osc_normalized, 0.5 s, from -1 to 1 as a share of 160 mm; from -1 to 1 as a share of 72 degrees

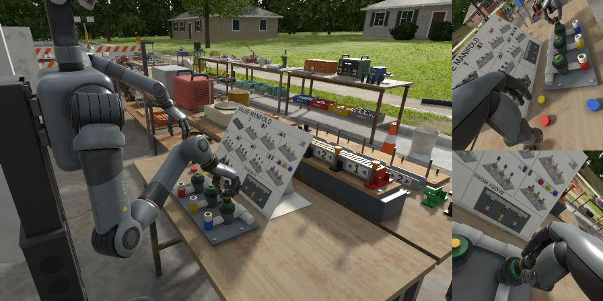R 445 -166 132, -1 0 -100, 96 -27 -1, 20, tips 10 30 122, 25 64 124, 6 69 125, -14 42 57. L 473 312 205, 0 0 -100, -53 84 0, 55, tips 17 -11 124, 27 -81 125, 6 -82 125, -13 -40 66. Base. Camera -14 -903 665, 49 78 -39, 85 -53 0

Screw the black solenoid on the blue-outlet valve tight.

[0.002, 0.002, 0.001, 0.001, -0.004, 0.015, 0.23, 0.017, -0.060, 0.007, 0.009, 0.063, 0.003, 0.000, 0.038, 0.002, 0.000, -0.011, 0.036, 0.381, 0.554, -0.262, 0.001, -0.001, 0.358, 0.28, 0.000, -0.050, -0.006, 0.000, 0.031, -0.006, 0.000, 0.032, -0.009, 0.000, 0.000, -0.006, 0.000, 0.000, -0.001]
